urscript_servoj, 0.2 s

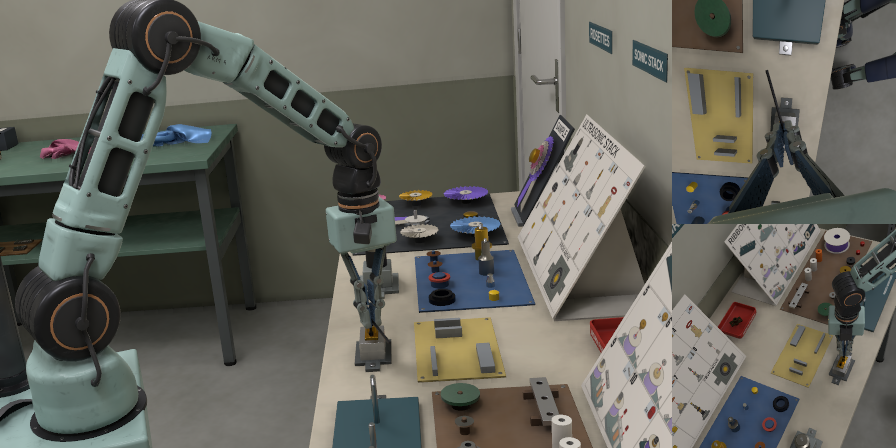R joints -18 24 2 107 -1 49 -70, 468 153 78, 1 0 -100, -100 -1 -1, 3. Torso joints 273. Base. Camera 131 -1048 646, 23 92 -31, 96 -27 -10
servoj([-0.3138, 0.4108, 0.0301, 1.8704, -0.0206, 0.8544, -1.2256])
rq_move(249)
set_torso([0.273])
set_base([0.000, 0.000, 0.0000])

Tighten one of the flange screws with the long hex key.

servoj([-0.4120, 0.4128, -0.0878, 1.8689, 0.0415, 0.8619, -0.7852])
rq_move(255)
